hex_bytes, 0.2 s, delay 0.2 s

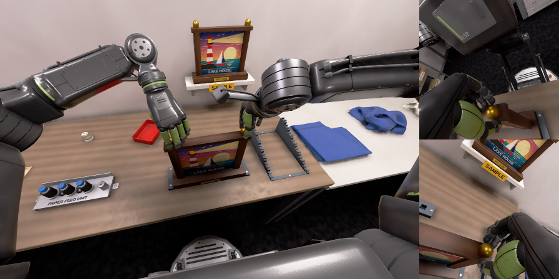R 110 305 316, 0 100 0, 5 0 100, 27, tips 14 26 124, 22 68 125, 3 68 125, -12 63 121, -28 65 110. L -117 305 272, 0 100 1, -51 0 86, 27, tips 16 -26 124, 21 -67 126, 4 -68 126, -13 -62 121, -28 -64 109. Base. Camera 553, 0 74 67, 100 0 0

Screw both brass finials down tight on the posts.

7FD7FC8078087F6394B4A8008008008008008008008008008008008008008008008067FB8048098113AAAEC800800800800800800800800800800800800800800800800800800
